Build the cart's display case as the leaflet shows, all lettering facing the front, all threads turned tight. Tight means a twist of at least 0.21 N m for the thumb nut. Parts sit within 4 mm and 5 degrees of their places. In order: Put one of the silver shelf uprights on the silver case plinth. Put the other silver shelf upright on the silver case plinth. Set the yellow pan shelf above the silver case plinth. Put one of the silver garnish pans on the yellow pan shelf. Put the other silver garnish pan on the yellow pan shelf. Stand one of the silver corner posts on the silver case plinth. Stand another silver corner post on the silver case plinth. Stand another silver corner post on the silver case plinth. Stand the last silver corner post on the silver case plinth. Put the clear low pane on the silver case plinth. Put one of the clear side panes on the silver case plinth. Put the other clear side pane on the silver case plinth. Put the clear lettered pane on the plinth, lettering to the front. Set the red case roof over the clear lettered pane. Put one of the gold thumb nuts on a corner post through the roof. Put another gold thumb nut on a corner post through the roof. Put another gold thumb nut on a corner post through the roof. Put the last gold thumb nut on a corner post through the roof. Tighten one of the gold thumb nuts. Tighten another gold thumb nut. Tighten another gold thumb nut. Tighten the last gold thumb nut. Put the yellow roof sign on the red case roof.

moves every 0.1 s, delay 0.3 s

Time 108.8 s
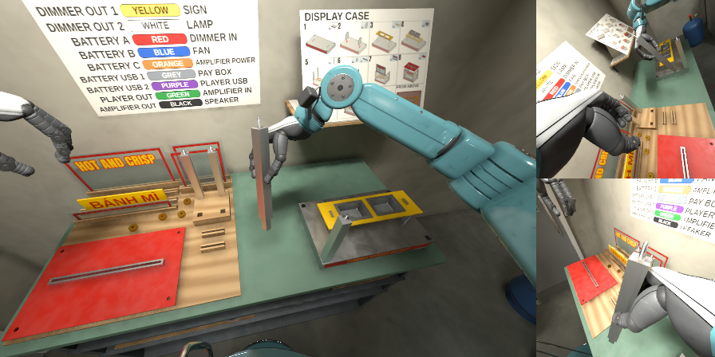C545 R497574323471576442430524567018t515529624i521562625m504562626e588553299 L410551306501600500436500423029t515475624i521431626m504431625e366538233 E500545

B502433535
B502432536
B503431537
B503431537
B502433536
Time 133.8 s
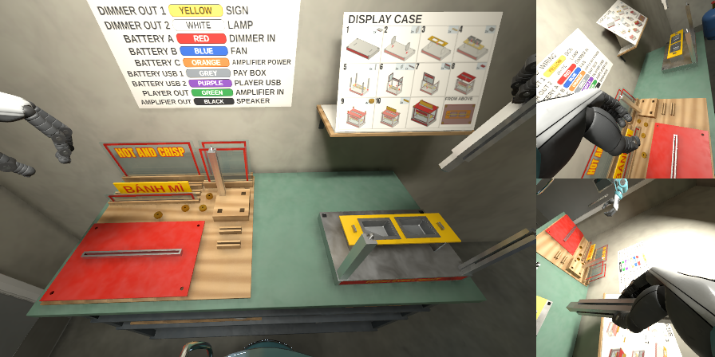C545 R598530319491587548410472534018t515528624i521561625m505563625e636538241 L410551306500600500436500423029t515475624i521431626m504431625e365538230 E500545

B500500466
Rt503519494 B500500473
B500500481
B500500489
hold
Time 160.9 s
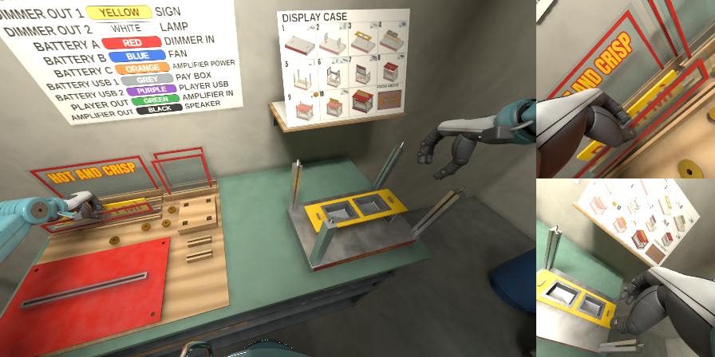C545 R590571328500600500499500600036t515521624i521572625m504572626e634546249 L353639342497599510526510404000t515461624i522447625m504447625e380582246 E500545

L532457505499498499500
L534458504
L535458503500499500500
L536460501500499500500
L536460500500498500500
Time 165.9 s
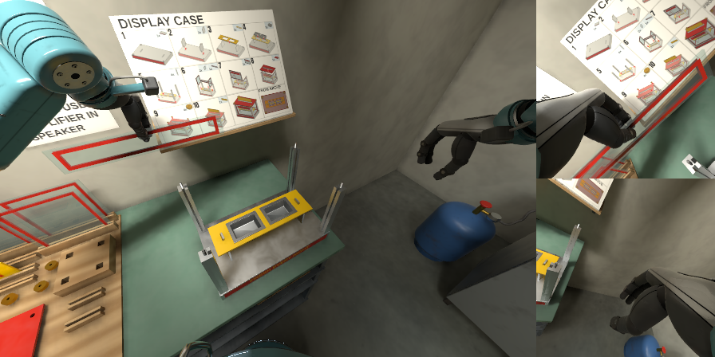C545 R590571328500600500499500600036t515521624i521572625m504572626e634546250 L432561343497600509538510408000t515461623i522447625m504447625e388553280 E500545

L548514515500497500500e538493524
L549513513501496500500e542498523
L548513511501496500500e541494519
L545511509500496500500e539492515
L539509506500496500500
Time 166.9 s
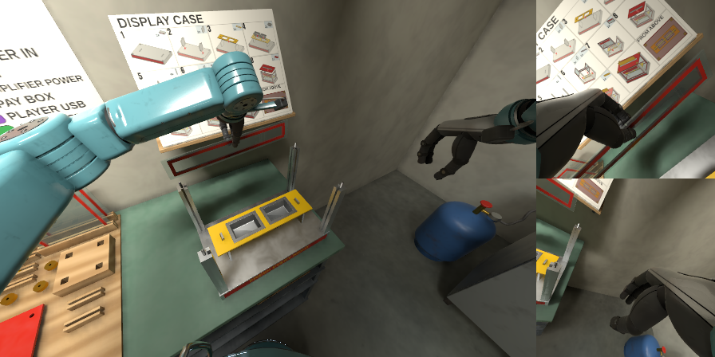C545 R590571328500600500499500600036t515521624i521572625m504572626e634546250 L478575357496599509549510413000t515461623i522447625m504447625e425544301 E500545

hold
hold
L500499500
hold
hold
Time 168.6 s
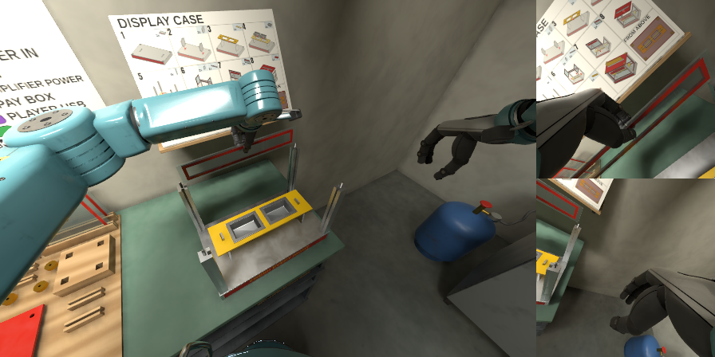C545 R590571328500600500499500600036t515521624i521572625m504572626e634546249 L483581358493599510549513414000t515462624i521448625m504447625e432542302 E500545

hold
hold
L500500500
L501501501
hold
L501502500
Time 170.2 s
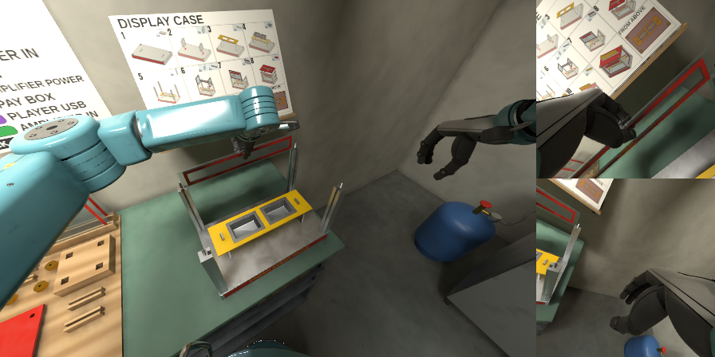C545 R590571328500600500499500600036t515521624i521572625m504572626e634546249 L482586357492599511549513414000t515462624i521448625m504447625e431545302 E500545

hold
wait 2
L500513500
L501528500
L501536500499500501500
L500536501e503515499
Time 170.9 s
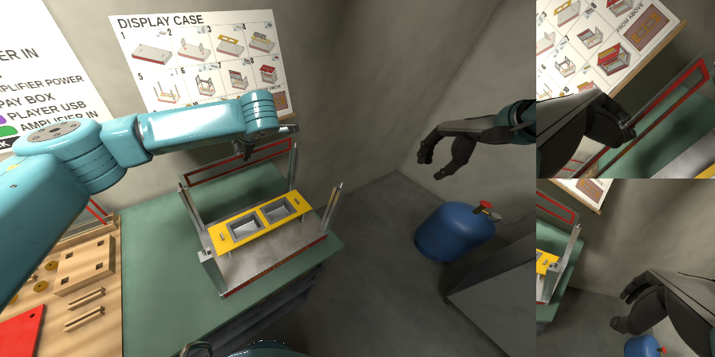C545 R590571328500600500499500600036t515521624i521572625m504572626e634546249 L482587357492599511549513414000t515462624i521448625m504447625e431546302 E500545

L500536500
L500535500
L501536500
L501536500
L501536500
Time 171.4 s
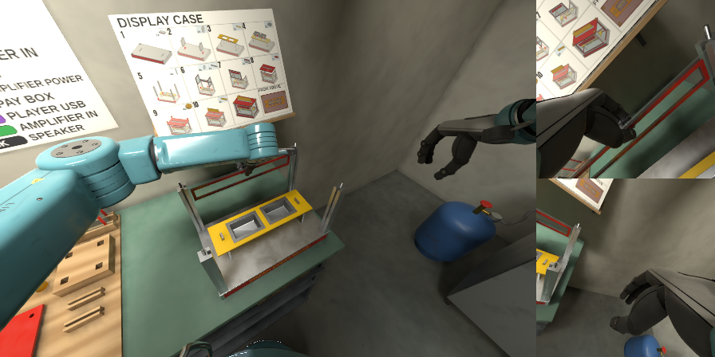C545 R590571328500600500499500600036t515521624i521572625m504572626e634546249 L483604358491599510549513414000t515462624i521448625m504447625e432554301 E500545

L500535500500500500500e507515496
L500536500500500501500t501485495i499508497m501506497e508514496
L500535500e509516495
L501533500e509516494
L500528500500500500500t501489496i499506497m500505497
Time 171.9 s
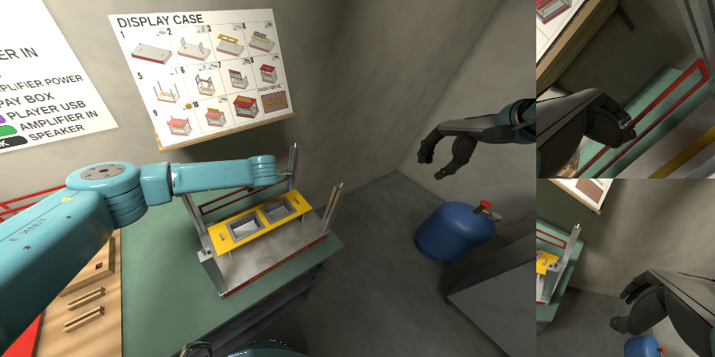C545 R590571328500600500499500600036t515521624i521572625m504572626e634546249 L483624358491599509549513414000t515462624i521448625m504447625e435564299 E500545

L500517500t500496499i500502499m500502499
L500506500t500501500i500499500m500499500
Lt500501500i500499500m500499500
Lt500502500i500498500m500498500
Lt500502500i500498500m500498500
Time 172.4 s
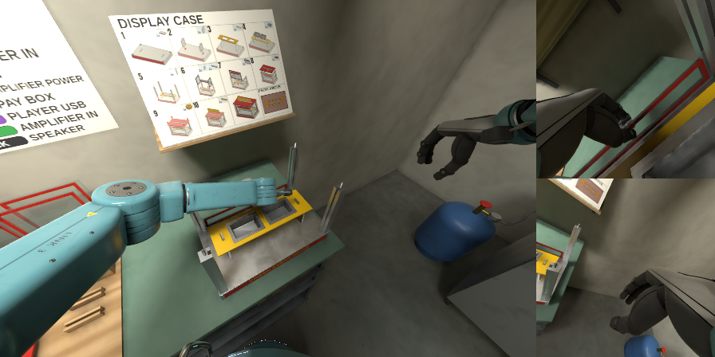C545 R590571328500600500499500600036t515521624i521572625m504572626e634546249 L483640358490599509549513414000t515462624i521447625m504447625e439572297 E500545

Lt500505500i500494500m500494500
Lm500494500
Lt500503500
Li500498500
L500497500
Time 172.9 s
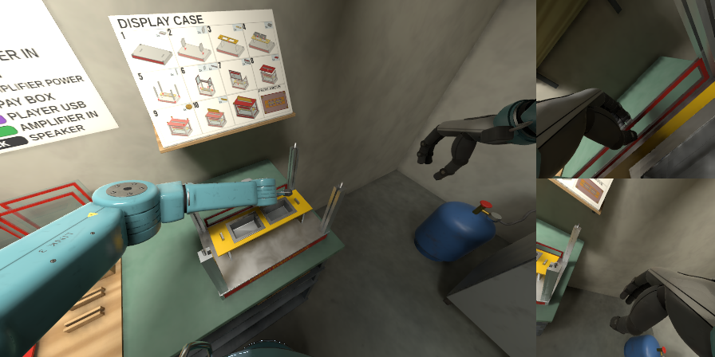C545 R590571328500600500499500600036t515521624i521572625m504572626e634546249 L483640358490599509549513414009t515466624i521442625m504442625e439572297 E500545

L501483499
L502468497t500502500i500497500m500498500
L495458494
L487455490499500499500m500498500e473476506
L478454489e466474504
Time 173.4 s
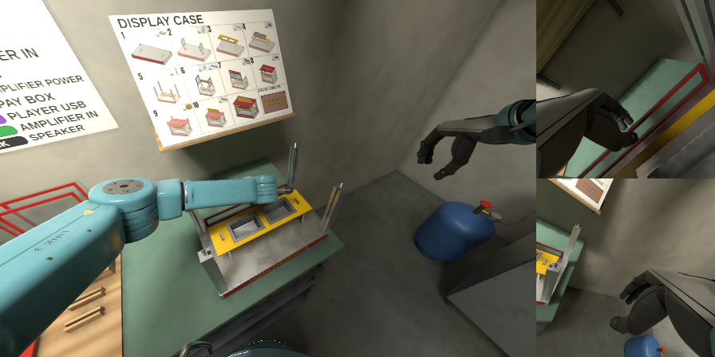C545 R590571328500600500499500600036t515521624i521572625m504572626e634546249 L483635357491599510549513414014t515468624i521439625m504439625e439571297 E500545

L472455487499501499500e462475500
L468456486
L465457486500500499500
L463460486
L461462486500500500500
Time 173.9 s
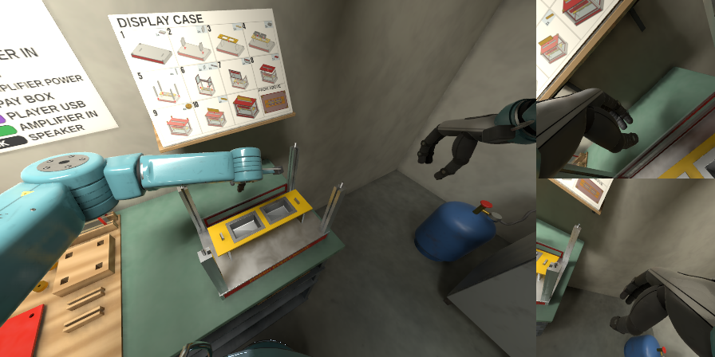C545 R590571328500600500499500600036t515521624i521572625m504572626e634546249 L474611351492599509548512413018t515470624i521437625m504437625e424559299 E500545

L459465486501501500500e459479481
L456468486
L453473486500500500500
L451478487501500500500
L448484488
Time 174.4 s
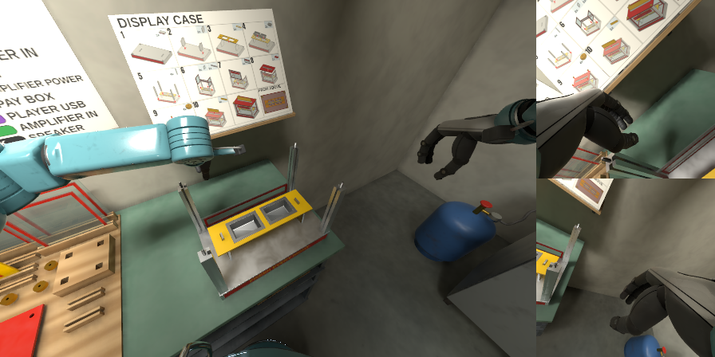C545 R590571328500600500499500600036t515521624i521572625m504572626e634546249 L453590344493599511548513413018t515470624i521437625m504437625e402548292 E500545

L447490488501500500500e462493457
L446496490502500501500e466495454
L445500491
L445504492502500501500
L445507493502500501500
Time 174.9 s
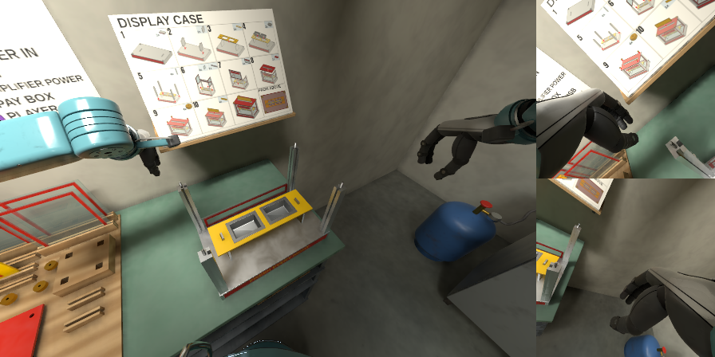C545 R590571328500600500499500600036t515521624i521572625m504572626e634546249 L426581337494599514547515413018t515470624i521437625m504437625e380543272 E500545

L445508494502500501500
L445510495503500502500
L446512496503500502500
L446514496503499502500
L446514497503499502500
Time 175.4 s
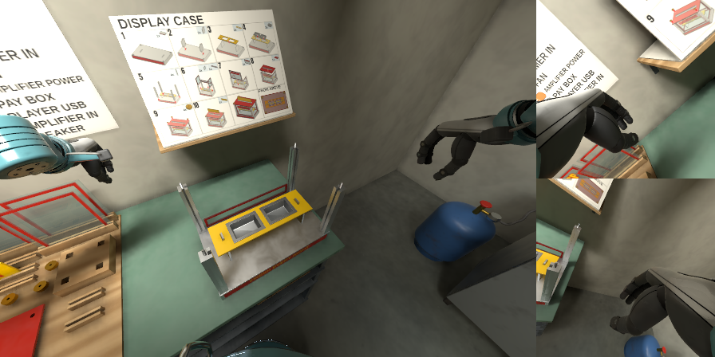C545 R590571328500600500499500600036t515521624i521572625m504572626e634546249 L396584333492598517547519414018t515470624i521437625m504437625e368543246 E500545

L447515497503499502500
L447516497504499502500
L447516498504499502500
L447517497504499502500e499502491
L448516497504499503500e499503495
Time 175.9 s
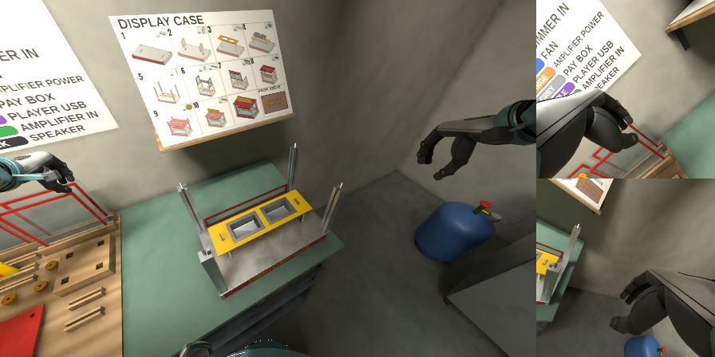C545 R590571328500600500499500600036t515521624i521572625m504572626e634546249 L367592331488597523547526415018t515470624i521437625m504437625e365542230 E500545

L455514498504499503500e500502500
L465510498e500501502
L481506498501500501500e500501502
L494502500e500500501
Le500500501
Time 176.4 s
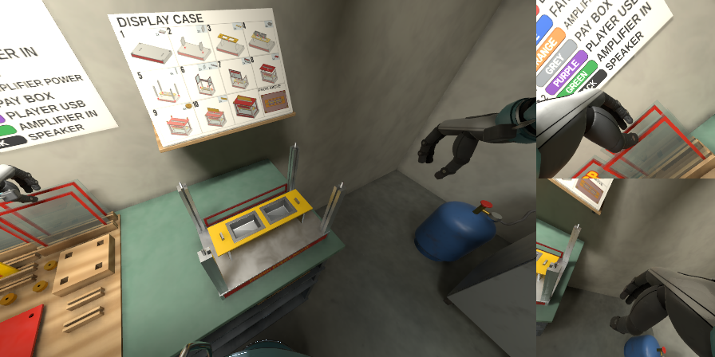C545 R590570328500600500499500600036t515521624i521572625m504572626e634546250 L341599329484594529547533418018t515470624i521437625m504437625e365542225 E500545

hold
hold
hold
L500512500t500499500i500499500m500501500
L500524499501500500500t501495499i500502500m500502499
L500530499t500499500i500501500m500501500
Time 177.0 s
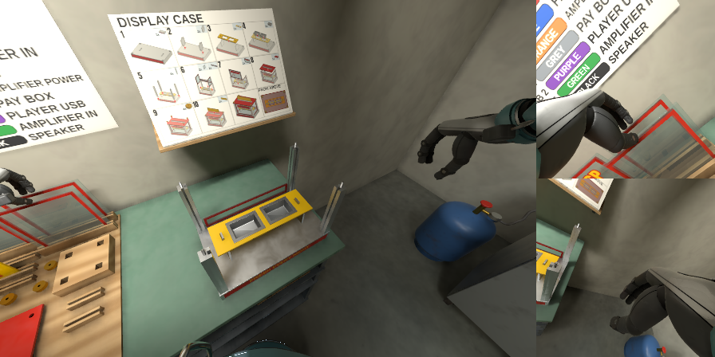C545 R590571328500600500499500600036t515521624i521572625m504572626e634546250 L338600329483594529547534418018t515470624i521437625m504437625e365542226 E500545

L500529500t500497500m500501500
L500527500t501492498i499504499m500503499
L500525500t500499500i499500500m500501500
L500515500t500503500i500500501m500499500
Lm500498501
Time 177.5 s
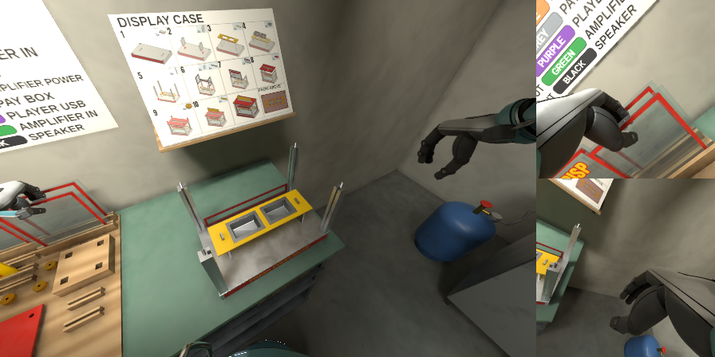C545 R590571328500600500499500600036t515521624i521572625m504572626e634546250 L338613329483594530547535419014t515467624i521437625m504438625e365544230 E500545

L500500500t500503501
Lt500499501i500503500m500503500
Lt500496501i500506500m500505500
L500500500t500495500i500507500m500505500
Lt500494500i500507500m500505500
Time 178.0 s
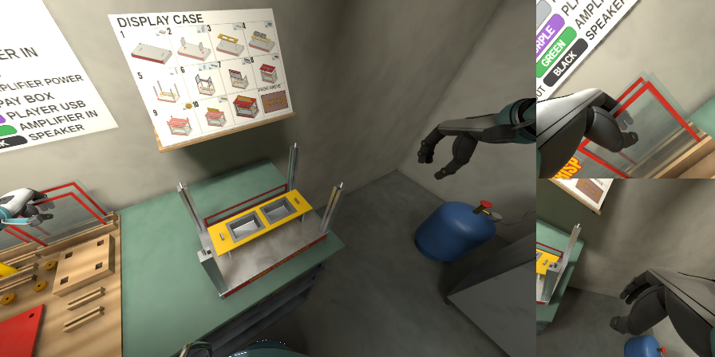C545 R590571328500600500499500600036t515521624i521572625m504572626e634546250 L337618329483594530547535419015t515468624i521438626m504438626e366546232 E500545

Lt500494500i500507500m500505500
Lt500500499i500502500m500505500
Lt500497499i500504499m500501500
Lt501490497i499507497m500501499
Lt501484495i499510496m500502498
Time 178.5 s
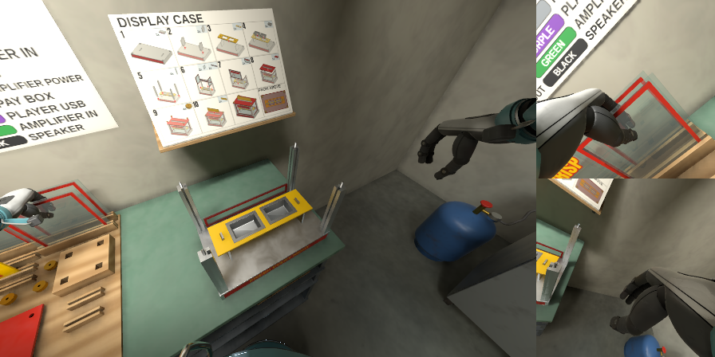C545 R590571328500600500499500600036t515521624i521572625m504572626e634546250 L338618329483594530547534418004t515464626i521445627m504446626e366546232 E500545

Lt502480493i499510495m500504497
Lt502482493i499509496m500503498
hold
Lt502483494
Li499510496
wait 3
L499499501
hold
L499498501
hold
L499499501
hold
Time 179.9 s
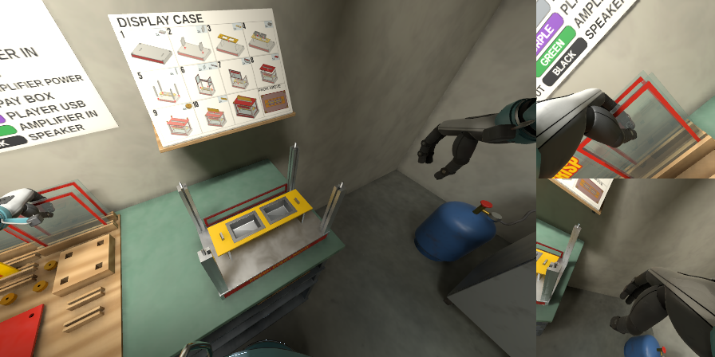C545 R590571328500600500499500600036t515521624i521572625m504572626e634546250 L337619329483594529547534418000t515462624i521448625m504447624e366546232 E500545

L498495501498499500500
L498487501494499497500
L498481502491500495500
L502475502491501495500
L505471501493501496500
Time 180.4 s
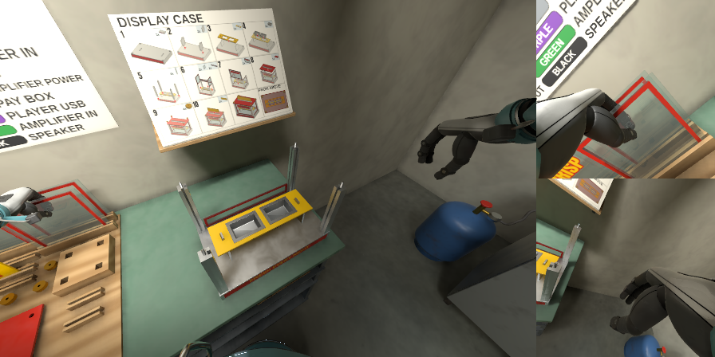C545 R590571328500600500499500600036t515521624i521572625m504572626e634546250 L337617329484595527548531418000t515462624i521448625m504447625e366546233 E500545

L514469499496503498500
L528470498498507499500
L542473498499509500500
L549477498500510500500
L552480498500510500500
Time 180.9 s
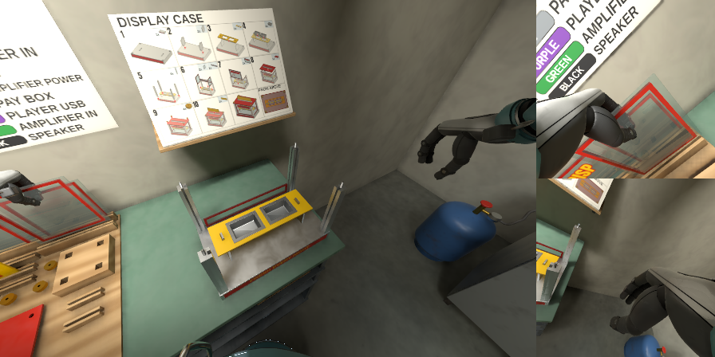C545 R590571328500600500499500600036t515521624i521572625m504572626e634546249 L341603329491598515547518413000t515462624i521448625m504446625e366543231 E500545

L553481497500509500500
L553482497500509500500
L553483496499509499500
L554484496499510499500
L554484496500510499500
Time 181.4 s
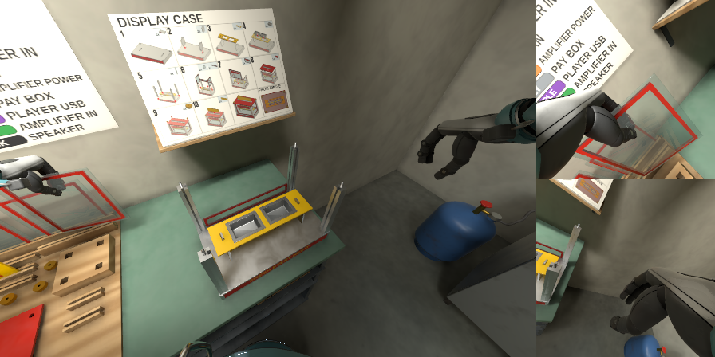C545 R590571328500600500499500600036t515521624i521572625m504572626e634546250 L368592328493598517531518407000t515462624i521448625m504446625e365541226 E500545

L554484496500509500500t501484494i500509496m500505497
L554484495499509500500
L554484495499509499500
Re501500500 L554485496499509499500e503498526
L554485496499508500500e504496533
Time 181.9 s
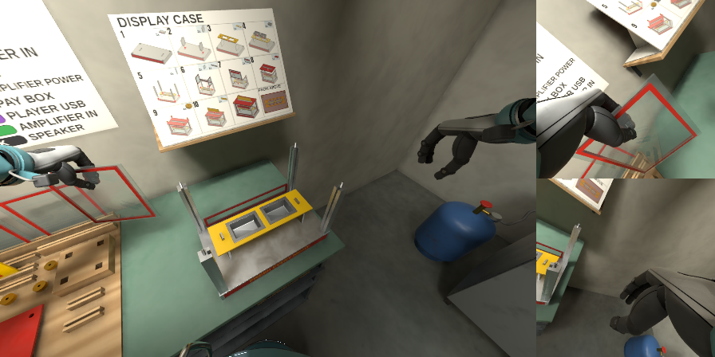C545 R590571328500600500499500600036t515521624i521572625m504572626e634546250 L397583326496599517514517403000t515462624i521448625m504447624e365541229 E500545

L554484496500508500500e507494537
L554486496499508500500
L554484498500507500500
L554484498500507499500
L554485497500506499500
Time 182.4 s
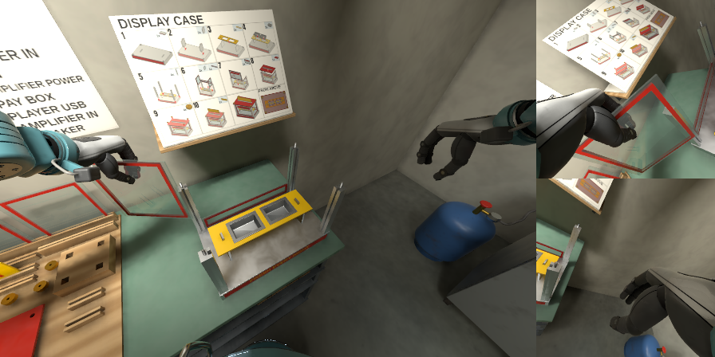C545 R590571328500600500499500600036t515521624i521572625m504572626e634546250 L426576324499599516499516401000t515462624i522448625m504447624e367540245 E500545

L554486496500506499500e530487546
L554486496499507499500e533484543
L554486496499507499500
L554485497500508499500
L554484502501510500500
